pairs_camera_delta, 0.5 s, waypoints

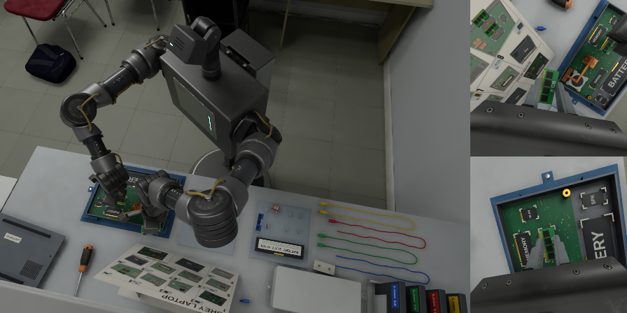R -499 170 1252, -32 35 88, 19 -88 43, 20. L -295 244 1042, -28 56 78, -14 -82 55, 28. Base. Camera 1239, 0 -44 -90

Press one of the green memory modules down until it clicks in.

R: position x=+0 y=+2 z=+5 grip=-7 | L: position x=+0 y=+0 z=+0 grip=-28 | base forward=+0 left=+0 turn_left=+0.0
